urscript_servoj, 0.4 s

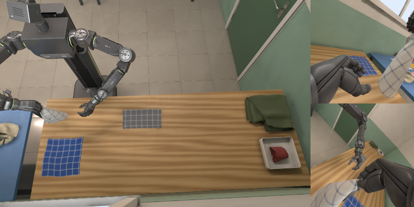R joints 102 33 -90 84 130 -68 -49, 515 -34 1128, -1 8 -100, -12 99 8, 0, tips 13 38 103, 18 47 105, 3 47 104, -11 43 102, -23 45 92. L joints 84 70 -115 115 25 5 118, 476 149 964, -6 -87 -49, -100 7 -1, 28, tips 13 -19 104, 18 -59 105, 3 -60 105, -10 -60 102, -23 -61 92. Torso joints 739. Base. Camera 967 634 2217, -38 2 -92, 4 100 0
servoj([1.7767, 0.5741, -1.5715, 1.4713, 2.2647, -1.1877, -0.8603]) # right
rq_move(255) # right
set_thumb([0.013, 0.038, 0.103]) # right
set_index([0.018, 0.047, 0.105]) # right
set_middle([0.003, 0.047, 0.104]) # right
set_ring([-0.011, 0.043, 0.102]) # right
set_little([-0.023, 0.045, 0.092]) # right
servoj([1.4708, 1.2274, -2.0012, 2.0088, 0.4434, 0.0924, 2.0574]) # left
rq_move(167) # left
set_thumb([0.013, -0.019, 0.104]) # left
set_index([0.018, -0.059, 0.105]) # left
set_middle([0.003, -0.060, 0.105]) # left
set_ring([-0.010, -0.060, 0.102]) # left
set_little([-0.023, -0.061, 0.092]) # left
set_torso([0.739])
set_base([0.000, 0.000, 0.0000])

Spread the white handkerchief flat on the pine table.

servoj([1.7434, 0.3648, -1.5430, 1.2286, 2.2706, -1.2535, -0.9611]) # right
set_thumb([0.015, 0.050, 0.097]) # right
set_index([0.017, 0.039, 0.102]) # right
set_middle([0.004, 0.044, 0.103]) # right
servoj([1.4741, 1.2783, -2.0290, 2.0940, 0.3682, -0.0835, 1.9826]) # left
rq_move(163) # left
set_thumb([0.013, -0.018, 0.104]) # left
set_index([0.018, -0.060, 0.105]) # left
set_middle([0.003, -0.061, 0.105]) # left
set_ring([-0.010, -0.061, 0.102]) # left
set_little([-0.024, -0.062, 0.092]) # left
